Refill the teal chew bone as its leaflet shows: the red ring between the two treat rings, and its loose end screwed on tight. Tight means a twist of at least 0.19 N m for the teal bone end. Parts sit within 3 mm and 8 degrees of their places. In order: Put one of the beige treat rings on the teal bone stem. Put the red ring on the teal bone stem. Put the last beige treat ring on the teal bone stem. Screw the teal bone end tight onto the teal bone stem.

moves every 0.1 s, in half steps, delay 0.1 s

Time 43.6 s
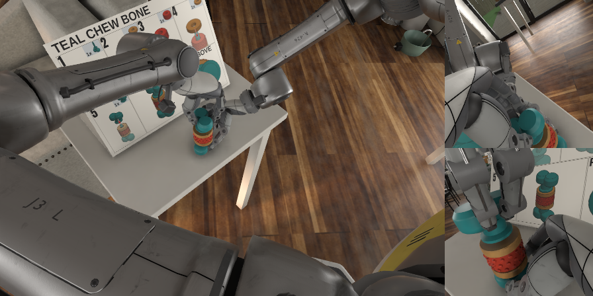C557 R498668363463567436413500550012t515531634i517568636m507548567r489546560e594571391 L498641362500600501405500469025t515472634i526431636m506430635r488453560e442558282

Rt499518495 L504498496498582500500t502472491e536528564
Rt499518495 L504498496498590502500t502472491
Rt499518495 L502498498498596502500t502472491
Rt499517495 L500498498498602502500t502472491e563514588
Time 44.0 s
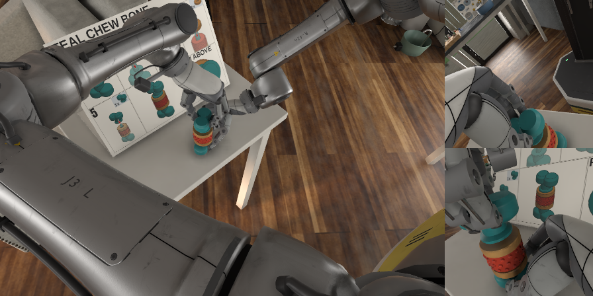C557 R498668363463567436413500550011t515531634i517568636m507548567r489546560e594571391 L498641362500600501405500531025t515472634i526431636m506430635r488453560e450563294

Rt499517495 L500498498498608502500t502472491
Rt499517495 L502498498498586502500t501472491
Rt499517495 L502498498498546502500t501472491
Rt499517495 Lt501472490
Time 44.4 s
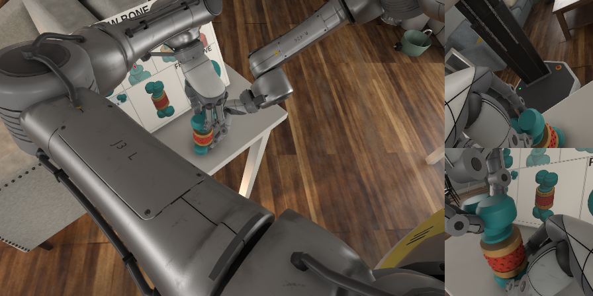C557 R498668364463567436413500550010t515532634i518567635m507548567r489546560e594571391 L498641362501600500437500578025t515472634i526431636m506430635r488453560e459564306

Rt499517495 Lt501472490
Rt499517495 Lt501472490
Rt499517495 L502496498t500485497i499508498m500507498
Rt499517495 Lt500500501i500501500m500501500
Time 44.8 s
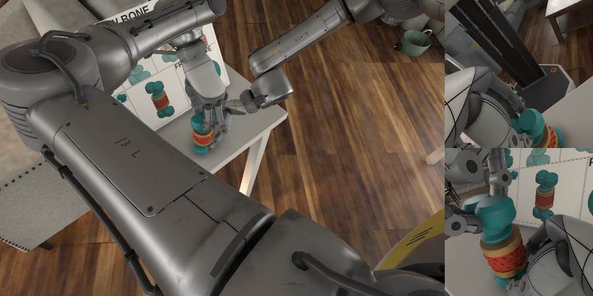C557 R498668364463567436413500550010t515532634i518567635m507548567r489546560e594571391 L498641362500600500438500578026t515472634i526431636m507429635r488453560e459564306

Rt499517495 L502490498t500501500i500499500m500499500
Rt499517495 L500484498502500502500
Rt499517495 L502474496508494504500t500499499i500499499m500499499e488476491
Rt499517495 L504462496514482509500t500500499m500499499
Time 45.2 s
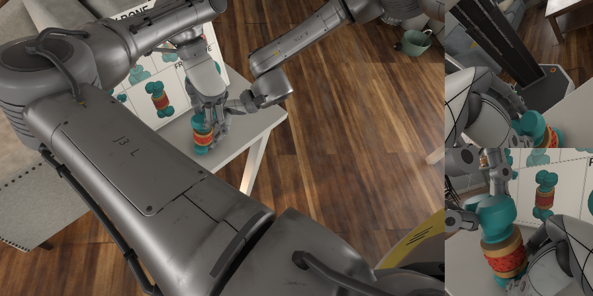C557 R498668364463567435413500550010t515532634i518567635m507548567r489546560e594571391 L498639362499600502436497577029t515474634i526429636m507428636r488453560e458562305

Rt499517495 L504462496516454507500t499504500i500495500m500496500
Rt500517495 L504478498512418499500t499507500i500490500m500492500r500502505
Rt500517495 L500492496509394490500t499507500i500490500m500491500r500501505e444498421
Rt500517495 L500500498507384488500t499503500m500494500r501501506e447494415
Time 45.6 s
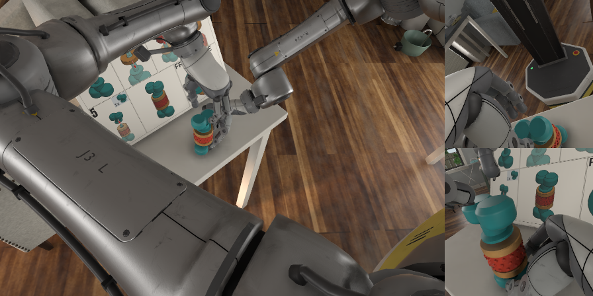C557 R498668363463567435413500550010t515532634i518567635m507548567r489546560e594571391 L499634362493599508407491535043t514480634i526420635m507420635r488455564e448557293

Rt500517495 L500500500507388488500r501501505
Rt500517495 L502500500509394490500r500501505
Rt500517495 L502500500509398490500r500502504
Rt500517495 L504498498509406490500r500501502e476516437
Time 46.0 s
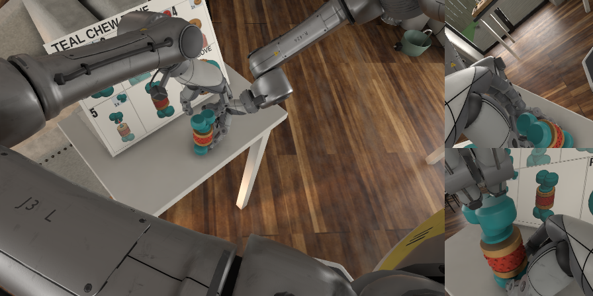C557 R498668363463567436413500550010t515532634i518567635m507548567r489546560e594571391 L498634363493599507409496459047t513481634i526418635m507418635r489456570e440554277

Rt500517495 L504498496509414490500
Rt500517495 L506500498509410490500
Rt500517495 L504502500509400490500
Rt500517495 L502502500508392492500
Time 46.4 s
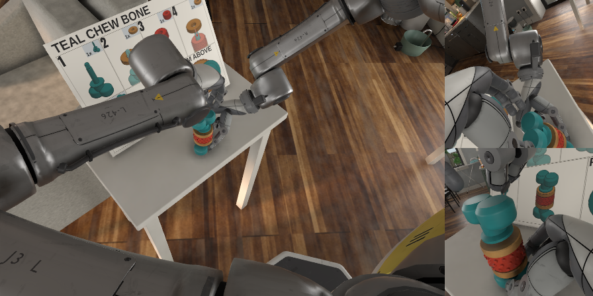C557 R498668363463567436413500550010t515532634i518567635m507548567r489546560e594571391 L499633362495600507453503412047t513481634i526418635m507418635r489457571e438570266

Rt500517495 L500500502510386493500
Rt500517495 L502498502510384493500
Rt500517495 L500500502508384492500
Rt500517495 L502500500500398494500e564576568
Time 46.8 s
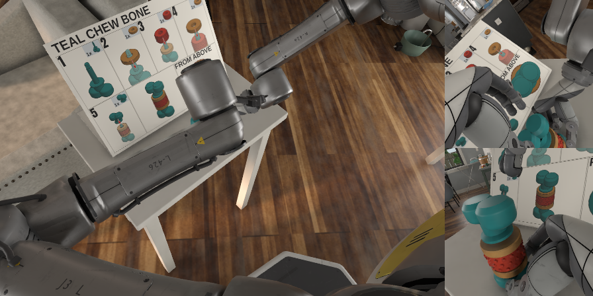C557 R498668363463567436413500550010t515532634i518567635m507548567r489546560e594571391 L498633363496600508532509406047t513481634i526418635m507418635r489457571e447594269

Rt500517495 L500504502488430493500
Rt500517495 L500504502484462493500
Rt500517495
Rt500517495 L502498498496496500500
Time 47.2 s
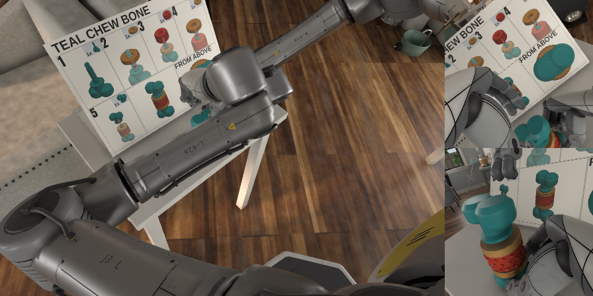C557 R498668363463567435413500550010t515532634i518567635m507548567r489546560e594571391 L498634363500600501562500422047t513481634i526418635m507418635r489457571e454599278

Rt500517495 L502498498
Rt500517495
Rt501517495 L500506498t500497500i500503500m500503500
Rt501517495 L500522498t501495500i500505500m500505500
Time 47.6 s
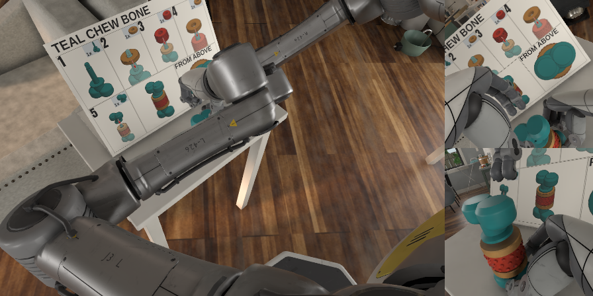C557 R498668363463567436413500550010t515532634i518567635m507548567r489546560e594571391 L498634363500600500562500422045t514480634i526418635m507418635r489457571e454599278

Rt501517495 L500532498i500505500m500505500
Rt501517495 L502532498t501496500i500505500m500505500
Rt501517495 L502522498t501496500i500505500m500505500
Rt501517495 L502510498i500505500m500505500
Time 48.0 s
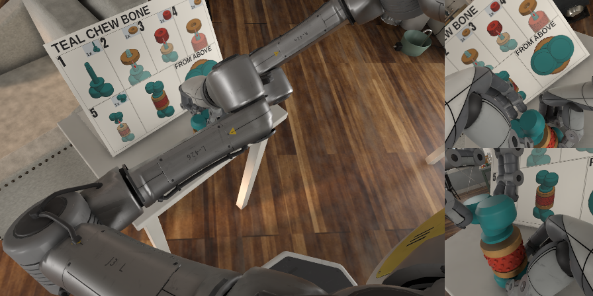C557 R498668363463567436413500550010t515532634i518567635m507548567r489546560e594571391 L498641363500600500562500422033t514475634i526425635m507425635r489457571e455602276

Rt501517495 Lt501496500i500505500m500505500
Rt501517495 Lt501496500i500505500m500502500
Rt501517495 Li500502499m500502499
Rt501517495 L502498498500502500500t501486496i499507498m500507497r500500498
